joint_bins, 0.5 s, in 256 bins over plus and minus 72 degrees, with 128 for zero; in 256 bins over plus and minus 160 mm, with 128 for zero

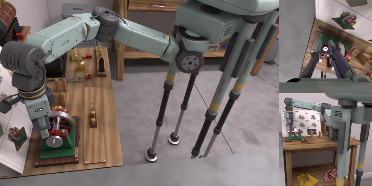R joints 43 109 -89 72 -72 97 41, 824 -58 116, 0 0 -100, -19 -98 0, 18. Torso joints 589. Base. Camera 955 425 666, -56 -51 -65, -73 68 9

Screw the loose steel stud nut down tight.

128 129 126 128 129 127 143 21 128 128 128 128
